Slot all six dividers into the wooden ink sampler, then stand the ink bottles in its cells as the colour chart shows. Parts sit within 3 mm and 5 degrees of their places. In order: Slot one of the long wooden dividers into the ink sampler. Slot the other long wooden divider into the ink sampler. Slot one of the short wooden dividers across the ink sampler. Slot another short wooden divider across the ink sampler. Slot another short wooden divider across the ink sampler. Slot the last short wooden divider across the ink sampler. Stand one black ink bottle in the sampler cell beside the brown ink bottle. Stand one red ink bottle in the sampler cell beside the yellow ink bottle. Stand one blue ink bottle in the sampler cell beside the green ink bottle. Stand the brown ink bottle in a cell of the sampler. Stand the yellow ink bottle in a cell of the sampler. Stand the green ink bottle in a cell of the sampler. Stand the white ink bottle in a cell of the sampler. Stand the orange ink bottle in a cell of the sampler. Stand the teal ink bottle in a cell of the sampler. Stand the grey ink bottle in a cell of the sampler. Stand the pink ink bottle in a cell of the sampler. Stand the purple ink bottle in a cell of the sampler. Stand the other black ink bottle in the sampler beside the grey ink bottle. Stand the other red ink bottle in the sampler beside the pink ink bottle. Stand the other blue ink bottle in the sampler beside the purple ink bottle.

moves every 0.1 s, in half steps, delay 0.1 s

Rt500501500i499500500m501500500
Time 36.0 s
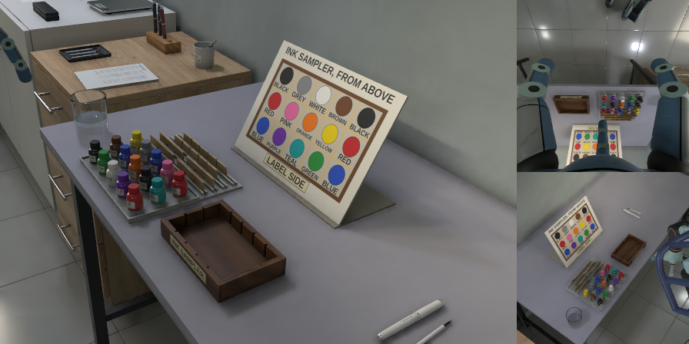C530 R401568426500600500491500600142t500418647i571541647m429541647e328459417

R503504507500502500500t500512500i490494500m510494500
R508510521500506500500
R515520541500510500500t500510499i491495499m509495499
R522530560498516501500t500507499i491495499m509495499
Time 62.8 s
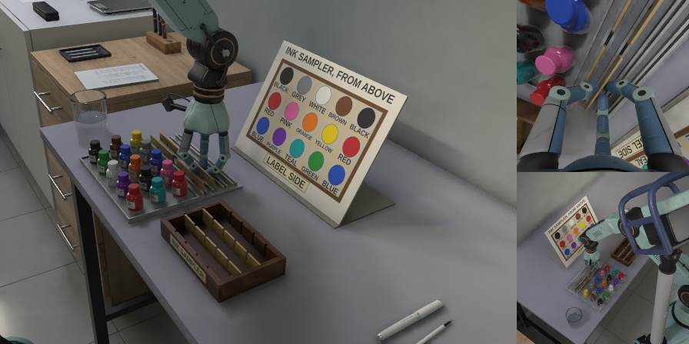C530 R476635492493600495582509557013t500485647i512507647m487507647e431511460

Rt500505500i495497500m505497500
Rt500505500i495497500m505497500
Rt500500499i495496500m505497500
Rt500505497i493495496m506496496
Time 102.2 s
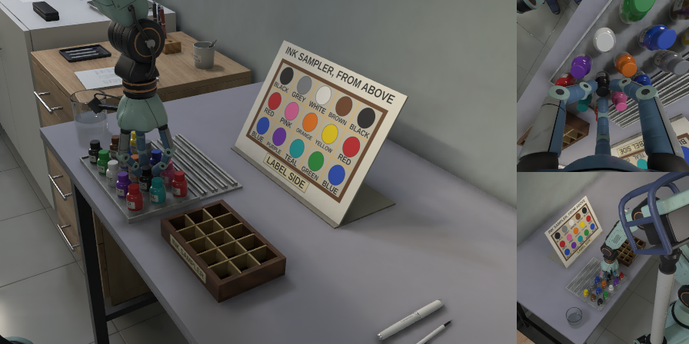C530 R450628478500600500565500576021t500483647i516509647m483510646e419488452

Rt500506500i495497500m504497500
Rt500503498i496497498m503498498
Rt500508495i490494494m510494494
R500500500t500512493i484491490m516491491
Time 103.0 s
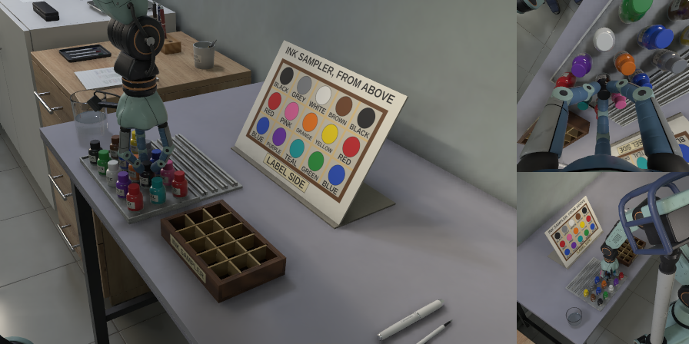C530 R450626478500600500565500576014t500487646i513507646m485509646e418488452

R518436480i484492491
R535446463
R556466445
R570486431
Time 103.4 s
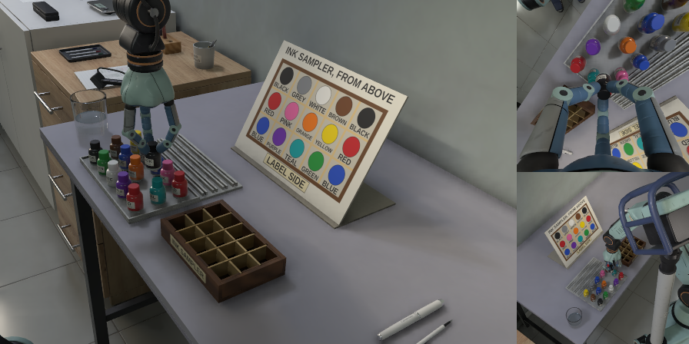C530 R456613472500600501565499576014t500487646i513507646m485509646e413480445

R577498425
R578502424
R578500424
R575500425
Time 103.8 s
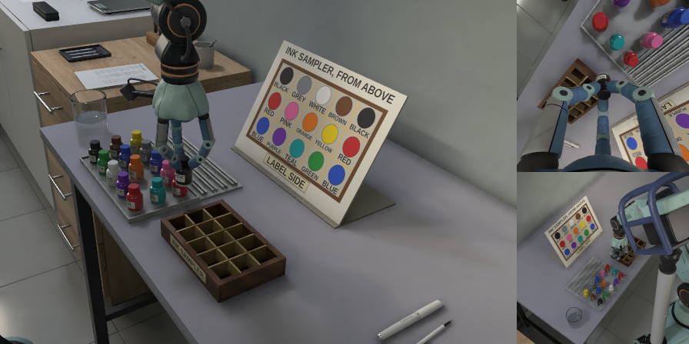C530 R473612456500600501565500576014t500487646i513507646m485509646e419483437

R576500423
R576502423
R577500425
R575500425
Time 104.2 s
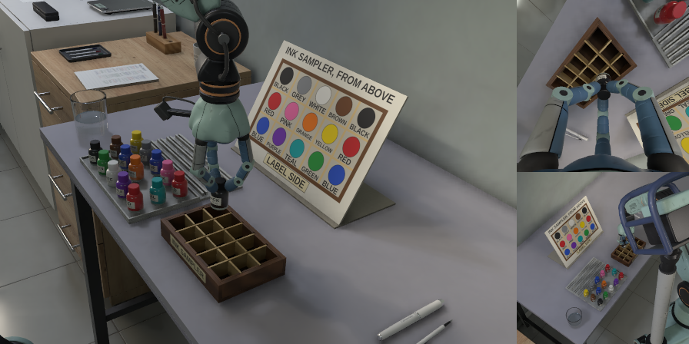C530 R489612439500600501565500576014t500487646i513507646m485509646e426489429

R570502429
R562504438
R545506455
R526508473
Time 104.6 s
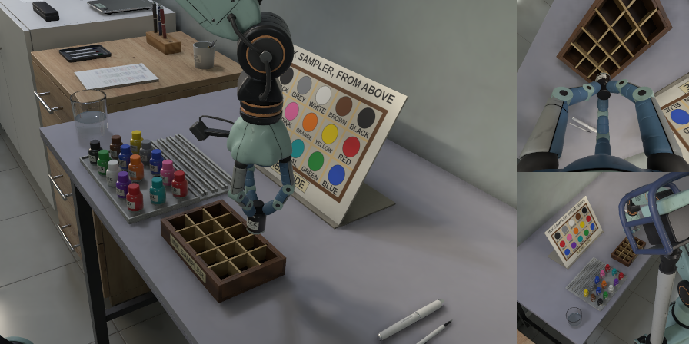C530 R504613425500600501565500576014t500487646i513507646m485509646e434498422

R511508490t500511494i484493491
R503504497
hold
hold
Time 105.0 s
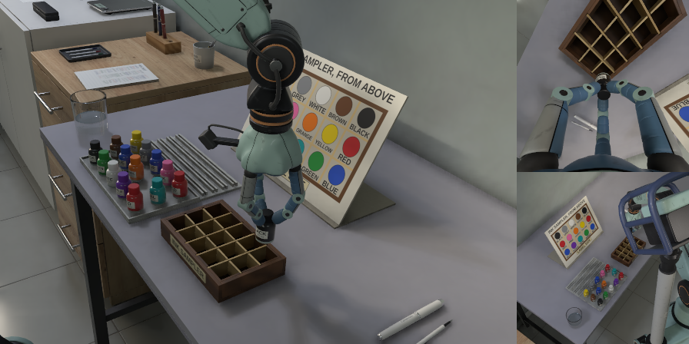C530 R507614422500600500565500576014t500487646i513507646m485509646e436501420

R500500500
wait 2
R498518501500504500500
R497536499502506499500
R498546501502504499500
R500548500
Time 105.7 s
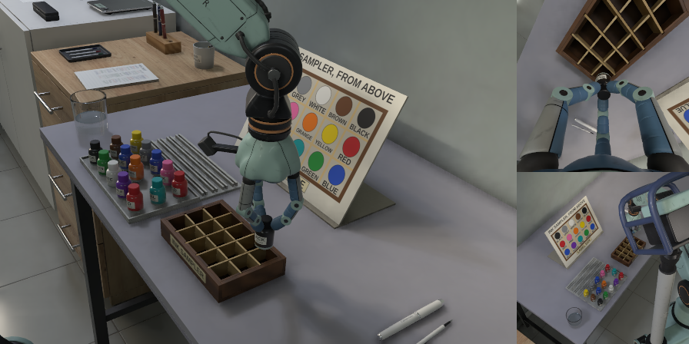C530 R506618422500600501567499574014t500487646i513508646m485509646e437503420

R500542500
R500532500
R500520500
R500510500
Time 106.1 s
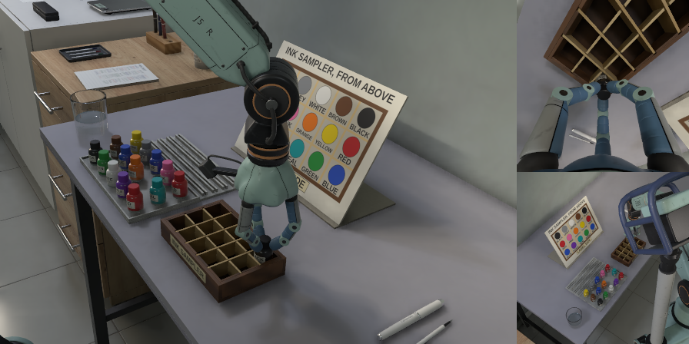C530 R506627422500600501567499574014t500487646i513508646m485509646e440508420

R498506501
hold
R500500500
hold
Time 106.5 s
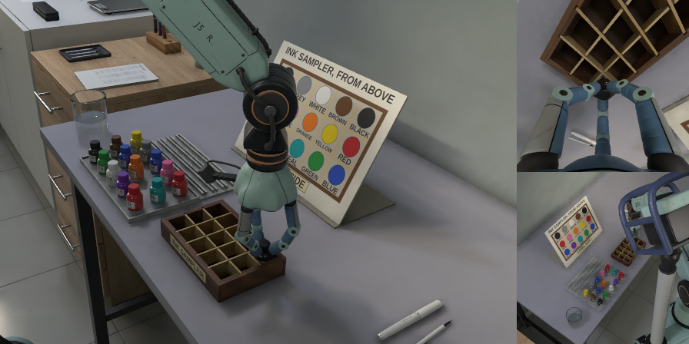C530 R506629422501600501567499574014t500487646i513508646m485509646e441509420

Rt500508496i487495493m513493493
R500502500t500503499i495498498m504498498
Rt500499500i501501500m499500500
Rt500497500i503502500m497502500
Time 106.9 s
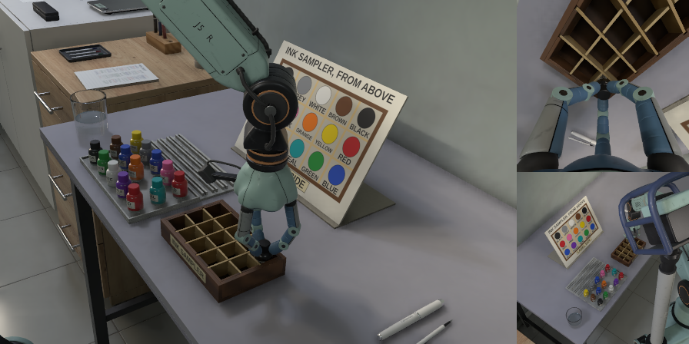C530 R506629422501600501567499574016t500487646i514508646m484509646e441509420

R500496500t500495500i504502500m496502500
R500482500t500489500i508505500m492505500
R499466503m494503500
R487462518t500494500i504502500m498501500
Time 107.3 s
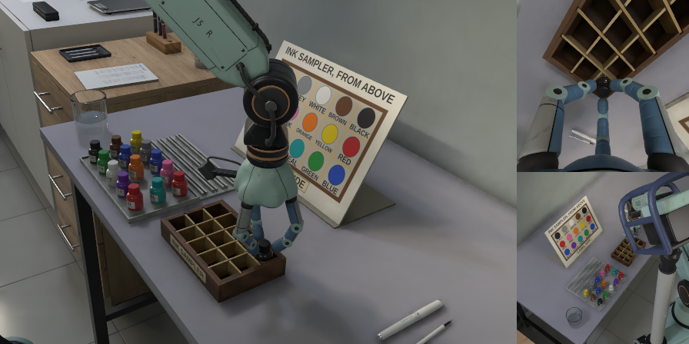C530 R506626422501600501567499574030t500478646i519511646m479513646e440508420

R473468536
R456482559
R443494577
R438498585498498501500
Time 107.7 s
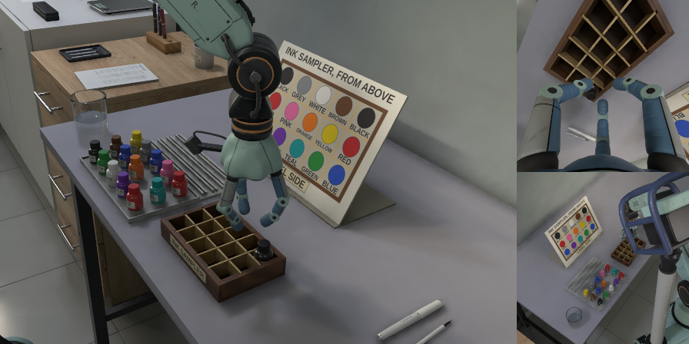C530 R499621432501600501567499574035t500475646i522512646m478513646e436500424

R436498586
R437500583501498502500
R437500583
R437500583501498502500
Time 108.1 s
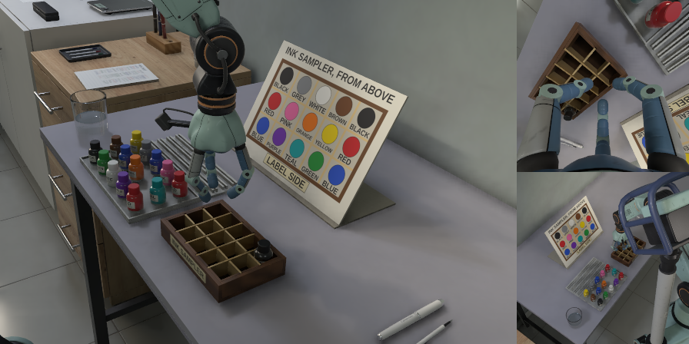C530 R484620451501600500566500575035t500475646i522512646m478513646e429493434

R439500582
R438502581501498502500
R445504571
R460508553
